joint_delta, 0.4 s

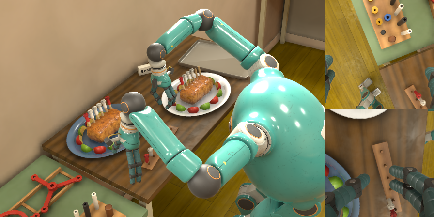R joints 150 45 -97 91 -51 84 88, 455 1 1005, -9 2 -100, -95 29 9, 27, tips 0 -23 145, 12 22 146, -12 22 147. L joints 146 107 -85 102 -78 110 -15, 438 450 1090, 18 11 -98, 75 -66 7, 126, tips 0 75 145, 12 -74 147, -12 -74 147. Torso joints 365. Base. Camera -31 1316 2048, 28 -74 -61, -95 -31 -6

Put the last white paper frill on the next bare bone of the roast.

R487279513299477496508501t500500500i500500500m500500500
